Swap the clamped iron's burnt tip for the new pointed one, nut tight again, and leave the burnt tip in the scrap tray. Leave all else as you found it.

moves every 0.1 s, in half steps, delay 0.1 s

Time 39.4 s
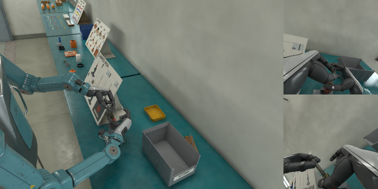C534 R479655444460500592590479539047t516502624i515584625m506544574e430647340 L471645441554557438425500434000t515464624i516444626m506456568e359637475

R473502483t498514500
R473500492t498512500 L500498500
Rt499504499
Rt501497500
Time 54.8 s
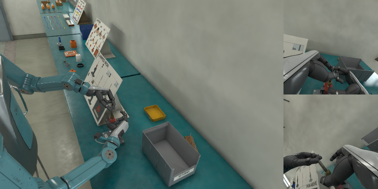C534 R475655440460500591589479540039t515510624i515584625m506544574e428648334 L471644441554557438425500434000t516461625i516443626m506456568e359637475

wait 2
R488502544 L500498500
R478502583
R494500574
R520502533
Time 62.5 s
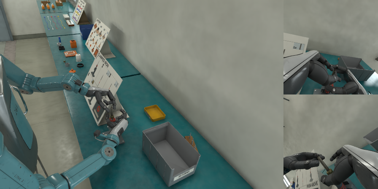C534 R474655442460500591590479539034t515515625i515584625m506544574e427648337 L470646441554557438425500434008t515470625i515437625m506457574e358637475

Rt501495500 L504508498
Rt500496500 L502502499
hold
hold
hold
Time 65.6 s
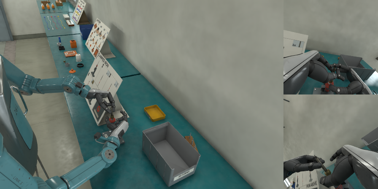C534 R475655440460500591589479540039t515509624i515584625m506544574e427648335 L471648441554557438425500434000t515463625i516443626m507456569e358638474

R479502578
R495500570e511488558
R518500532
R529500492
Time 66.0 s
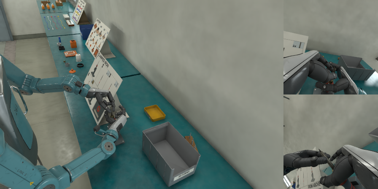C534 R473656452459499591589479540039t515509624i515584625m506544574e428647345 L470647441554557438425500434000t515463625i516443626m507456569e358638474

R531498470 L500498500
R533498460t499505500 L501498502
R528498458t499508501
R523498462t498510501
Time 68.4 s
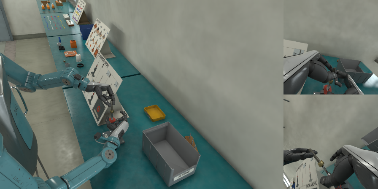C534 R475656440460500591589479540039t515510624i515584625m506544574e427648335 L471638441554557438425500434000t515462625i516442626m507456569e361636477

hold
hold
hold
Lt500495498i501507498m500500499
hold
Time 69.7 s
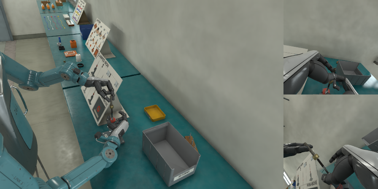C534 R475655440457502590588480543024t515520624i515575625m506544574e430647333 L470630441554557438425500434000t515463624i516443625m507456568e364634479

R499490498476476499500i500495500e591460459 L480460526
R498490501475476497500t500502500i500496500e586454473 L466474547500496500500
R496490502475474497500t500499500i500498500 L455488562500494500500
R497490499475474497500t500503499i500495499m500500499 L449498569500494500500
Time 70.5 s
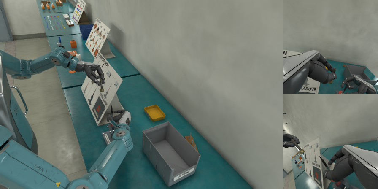C534 R473652439433533566570499571011t515528624i515565625m506543574e462629324 L456621461557557441428500430000t515463624i516443625m507456568e346624491

R496480495484512487500i500501500m500501501e541444485 L477500529
R494482496486512488500t500499500e513480490 L486500519
R494478500486514487500i500501500e491512495
R499478503485516485500e483526501 L498500505500498500500
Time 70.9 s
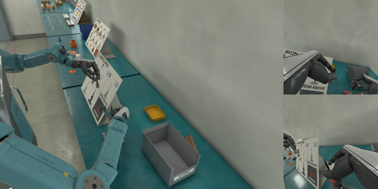C534 R473648439443548566576501565011t515528625i515565625m506544574e471617320 L450621468558557442429500429000t515463624i516443625m507456568e337619494

R503486501489514489500e486520504
Re494506502
hold
hold
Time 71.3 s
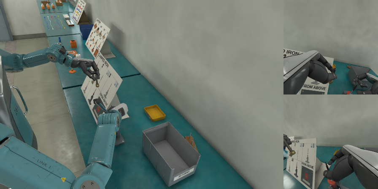C534 R473646439452557567581500558011t515528624i515565625m506544574e469621320 L450621469558557443430500429000t515463624i516443625m507456568e337619495

hold
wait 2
R499498503t500504500i500496500
hold
R499498503t500504500i500496500
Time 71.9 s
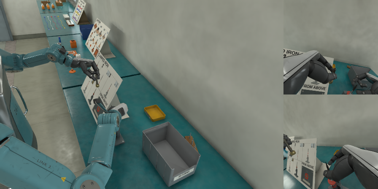C534 R473645439452557567581500558009t515530624i515564625m506544574e469621320 L450621469558557443430500429000t515463624i516443625m507456568e337619494

Rt500504500i500495500
hold
Rt500503500i501495500
Rt500503500i501495500
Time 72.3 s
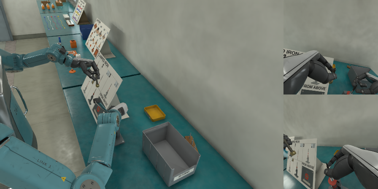C534 R473645439452557567581500558002t515534624i516559625m506544574e469621320 L450621469558557443430500429000t515463624i516443625m507456568e337619494

Rt500503500i501495500
Rt500504500i501495500
Rt500501500i500499500
Rt500502499i500497498m500500499
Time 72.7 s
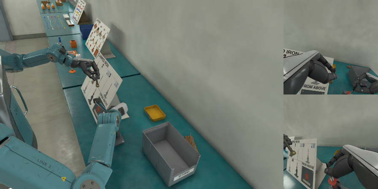C534 R473645439452557567581500558000t515537624i517555626m506544574e469621320 L450621469558557443430500429000t515463624i516443625m507456568e337619494

Ri500497498m500500497
Rt500504499i500495499
Rm500500497
hold
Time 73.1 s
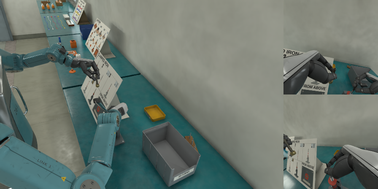C534 R473645439452557567581500558000t515537624i516554626m506544572e469621320 L450621469558557443430500429000t515463624i516443625m507456568e337619494

hold
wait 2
R498498501
R498486501
R500470500
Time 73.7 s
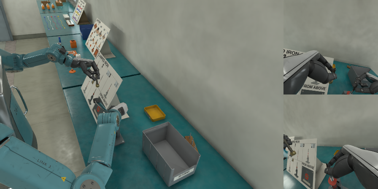C534 R472645439452557567581500558000t515537624i516554626m506544571e469621320 L450621469558557443430500429000t515463624i516443625m507456568e337619494

R503460497498500501500
R508460488496504500500
R526472463491514499500
R544486434487522499500
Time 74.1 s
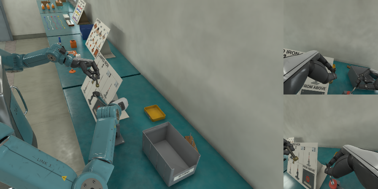C534 R474637437454559567582501557000t515537624i516554626m506544571e470618320 L450621469558557443430500429000t515463624i516443625m507456568e337619494

R557492413484530498500 L499500498
R565494401481532497500
R570496397481532497500
R570496399481530497500e497454432
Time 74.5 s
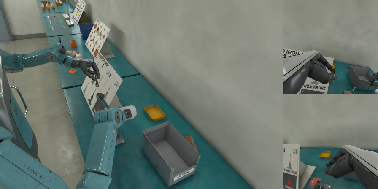C534 R487636419469567567593505537000t515537624i516554626m506544571e469614307 L450621469558557443430500429000t515463624i516443625m507456568e337619494

R570498399482528499500
R570498399484526498500
R570498397484524498500
R570496399486524497500
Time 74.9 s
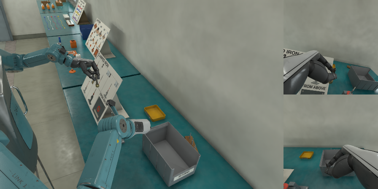C534 R502636397484576563598507517000t515537624i516554626m506544571e468605293 L450621469558557443430500429000t515463624i516443625m507456568e337619495

R570498399486526497500
R570498399484526498500
R570498399484526498500
R570498399484524498500
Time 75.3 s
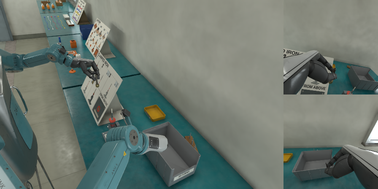C534 R518635375496582557600506498000t515537624i516554626m506544571e464596283 L450621469558557443430500429000t515463624i516443625m507456568e337619495

R565498407487522499500 Lt502494499
R557496420488520498500
R542498441490516498500
R527500461493510499500
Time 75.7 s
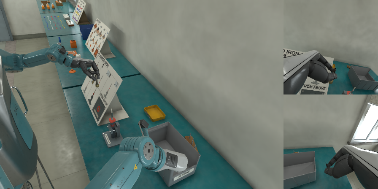C534 R531635356505587549598505482000t515537624i516554626m506544571e462590278 L450621469558557443430500429000t516463625i516443625m507456568e337619495

R514500481
hold
R500500500499502498500
hold
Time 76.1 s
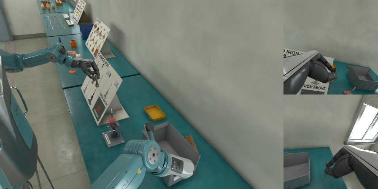C534 R534635353507588547598504479000t515537624i516554626m506544571e461589277 L450621469558557443430500429000t516463625i516443625m507456568e337619495

R498500501500500500500
hold
Lt500494498
hold
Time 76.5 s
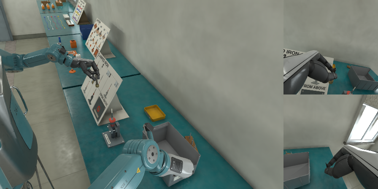C534 R534635353507588547598503478000t515537624i516554626m506544571e461589277 L450621469558557443430500429000t516463625i516443625m507456568e337619495

B501501507
B504503518
R501500502 B507506531
Rt502503499 B510508542
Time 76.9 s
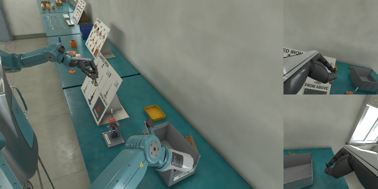C534 R535635360506588547598503482000t515537624i516554626m506544571e464589280 L447621473560557445433500426000t516463625i516443625m507456568e334619495

B512510552
B514512561
B515514568
B516515573
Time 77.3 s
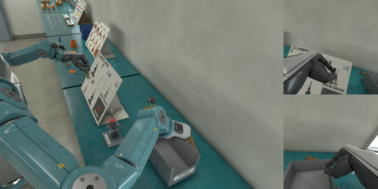C534 R538635395498588547600503499000t516536624i516554626m506544571e479589302 L432621491569557456446500416000t516463625i516443625m507456568e319619494

B516515576
B516515576
B516514573
Rt500503499 B516513569
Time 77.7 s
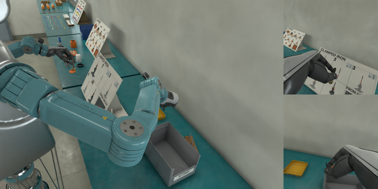C534 R531635442487588545598504521000t516536624i516554626m506544571e496589338 L406621512577557472466500406000t516463625i516443625m507456568e296619489

B514512563
B512511555
B510509545
B508507534
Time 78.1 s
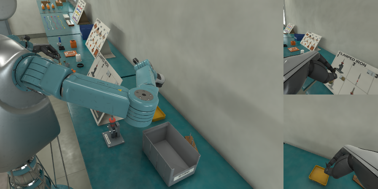C534 R519635478479588542592503539000t516536624i516554626m506544571e503589372 L383621524581557487484500401000t516463625i516443625m507456568e278619481

B505504522
B502501510
hold
hold
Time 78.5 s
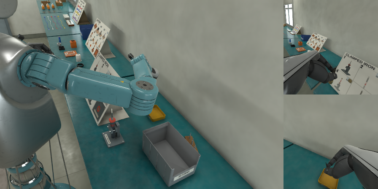C534 R513635489477588541590503544000t516536624i516554626m506544571e504589385 L375621527582557492490500401000t516463625i516443625m507456568e271619477

hold
hold
Rt499503500
hold
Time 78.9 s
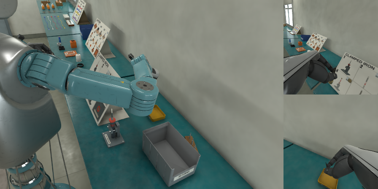C534 R514635489477588541590503544000t516536624i516554626m506544571e504589384 L376621527581557491490500401000t516463625i516443625m507456568e271619477

Lt499494498
hold
hold
hold
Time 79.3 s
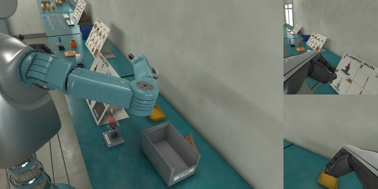C534 R514635489477588541590503544000t515536625i516554626m506544571e504589384 L376621527581557491490500401000t515463625i516443625m507456568e271619477

hold
R513512499499502498500
R528528499497506497500
R540550498497508497500
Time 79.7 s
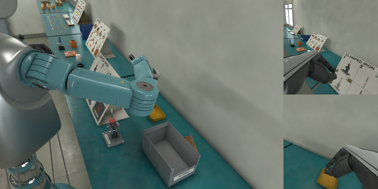C534 R515637488478588541590503543000t515536625i516554626m506544571e504589384 L375621527581557491490500401000t514463624i516443625m507456568e271619477

R547566498496508495500
R544578497496508495500
R540582498496508495500
R530584498498508496500
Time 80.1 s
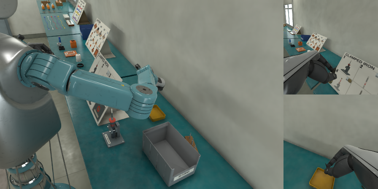C534 R525651488482590539593502538000t515536625i516554626m506544571e503595387 L376621527581557491490500401000t514463624i516443625m507456568e271619477

R521584498498506496500
R514580498498504496500 Lt502494499
R511572500499504498500
R509556501499504498500
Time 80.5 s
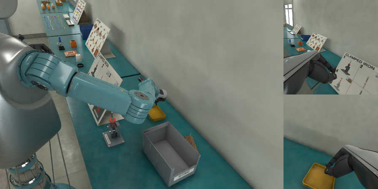C534 R529668488486591539594500534000t515536625i516554626m506544571e500603391 L376621527581557492490500401000t515463625i516443625m507456568e271619477

R506540500
R502520499
hold
hold
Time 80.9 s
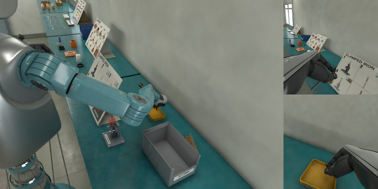C534 R530675488487591539594500533000t515536625i516554626m506544571e498608393 L376621527581557491490500401000t515463625i516443625m507456568e271619477

hold
hold
Rt501504499
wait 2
R502518504
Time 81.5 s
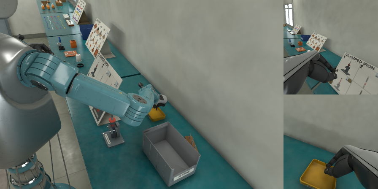C534 R530675488487591539594500533000t515536625i516554626m506544571e498608393 L376621527581557491490500401000t515463625i516443625m507456568e271619477

R502536506
R500550506e490520522
R500550506e488520522
R499538509
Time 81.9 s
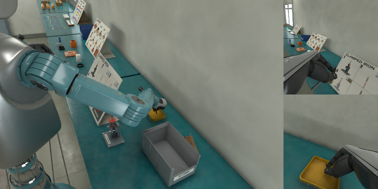C534 R531683489487591538594500533000t515536625i516554626m506544571e497611396 L376621527581557491490500401000t515463625i516443625m507456568e271619477

R496524510
R496516512
R498512512
R496512510
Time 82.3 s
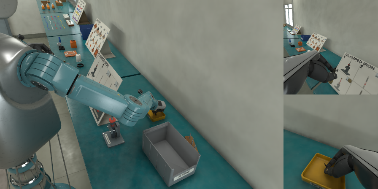C534 R530688491487591539594500533000t515536625i516554626m506544571e494615400 L375621527581557492490500401000t515463625i516443625m507456568e271619477

R496508510
R499506507
hold
hold
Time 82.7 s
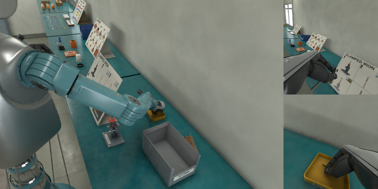C534 R530690493487591539594500533000t515536625i516554626m506544571e493616402 L375621527581557491490500401000t515463625i516443625m507456568e271619477

Rt500503499i500498499
Rt500501500i500499500
Rt500499500i500501500
Rt500498500i500501500
Rt500497500i500501499
